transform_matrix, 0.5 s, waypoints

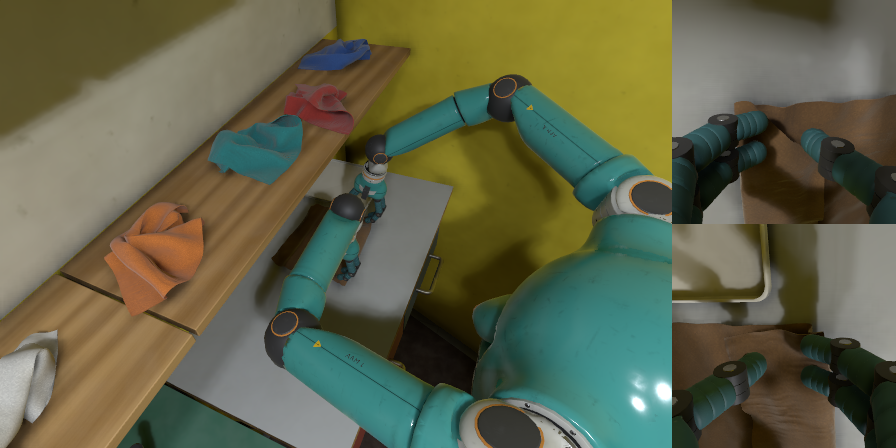R 617 -209 858, 19 7 -98, -94 -28 -20, 22, tips 0 -20 146, 12 19 147, -12 19 147. L 545 -8 861, 22 3 -98, 93 29 21, 22, tips 0 20 145, 12 -19 146, -12 -19 147. Base. Camera 84 419 1659, 51 -49 -71, -74 -66 -7
right matrix: 0.285 -0.939 0.193 0.617 -0.958 -0.277 0.069 -0.209 -0.012 -0.205 -0.979 0.858; gripper: 0.022; thumb: 0.000 -0.020 0.146; index: 0.012 0.019 0.147; middle: -0.012 0.019 0.147
left matrix: -0.289 0.933 0.216 0.545 0.957 0.290 0.025 -0.008 -0.039 0.214 -0.976 0.861; gripper: 0.022; thumb: 0.000 0.020 0.145; index: 0.012 -0.019 0.146; middle: -0.012 -0.019 0.147
base: 0.000 0.000 0.000

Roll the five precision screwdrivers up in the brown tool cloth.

right matrix: 0.286 -0.939 0.193 0.618 -0.958 -0.277 0.069 -0.209 -0.012 -0.204 -0.979 0.861; gripper: 0.023; thumb: 0.000 -0.021 0.145
left matrix: -0.288 0.933 0.216 0.545 0.957 0.290 0.024 -0.008 -0.040 0.213 -0.976 0.863; middle: -0.012 -0.019 0.146
